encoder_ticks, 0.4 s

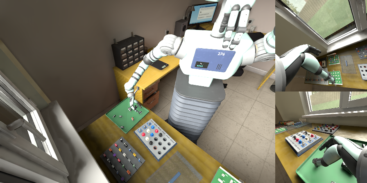R joints -36 36 11 87 136 -57 -26, 190 -404 59, 17 76 -63, 98 -22 0, 21, tips 13 16 105, 13 62 106, 6 36 62. L joints 144 27 -83 58 146 -118 103, 398 -79 740, 0 0 -100, -100 0 0, 81, tips 13 10 103, 18 -89 104, 3 -90 105. Torso joints 399. Base. Camera 777 -187 875, -67 -25 -70, -30 95 -5
1636,2453,2168,3039,3591,1398,1751,21,13,16,105,13,62,106,6,36,62,3690,2350,1109,2707,3714,706,3219,81,13,10,103,18,-89,104,3,-90,105,399,0,0,2048

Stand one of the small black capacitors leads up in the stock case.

1654,2435,2274,2835,3713,1193,1715,20,13,16,104,13,62,105,6,36,62,3689,2351,1109,2710,3713,707,3219,81,13,10,103,18,-89,104,3,-90,105,400,0,0,2048
